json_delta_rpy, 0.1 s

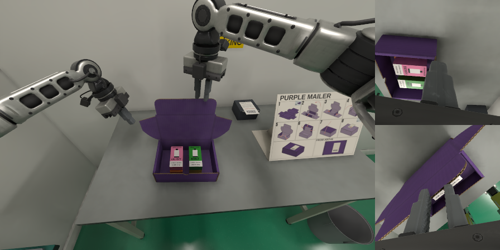R 503 -47 318, 1 0 -100, -49 -87 0, 20. L 507 222 200, 1 -34 -94, 99 -12 5, 0. Base. Head 0 45. Camera 120 0 563, 71 0 -71, 0 -100 0

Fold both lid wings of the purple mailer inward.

{"right": {"position": {"x": -5.8, "y": 0.0, "z": -3.1}}}
